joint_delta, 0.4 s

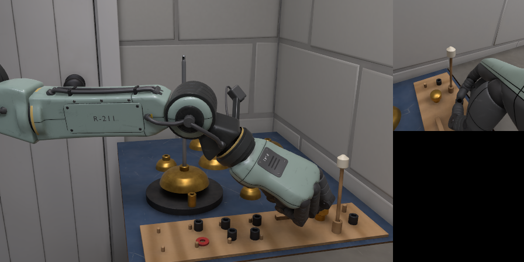R joints 21 20 73 6 -46 38, 747 -189 52, 41 34 -85, 64 -77 1, 1, tips 22 40 128, 24 69 131, 8 52 79, -13 50 70. Torso joints 771. Base. Camera 410 -749 400, 26 91 -32, 96 -27 0

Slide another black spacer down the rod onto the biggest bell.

R501501573496425507499t501508497i501492496m500501498r500501498
